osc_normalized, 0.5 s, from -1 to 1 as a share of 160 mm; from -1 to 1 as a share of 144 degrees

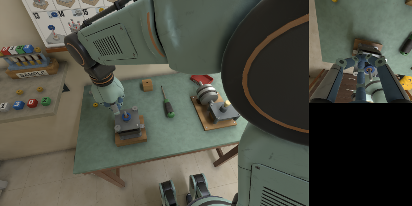R 363 278 138, 0 -1 -100, -30 -95 1, 0, tips 0 -5 147, 6 4 147, -6 5 146. Base. Camera 54 196 570, 57 -12 -81, -20 -98 0

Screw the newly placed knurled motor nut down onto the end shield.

[0.001, 0.001, 0.014, 0.000, 0.003, 0.435, 1.00, 0.000, 0.000, 0.000, 0.000, 0.000, 0.000, 0.000, 0.000, 0.000, 0.000, 0.000, 0.000]
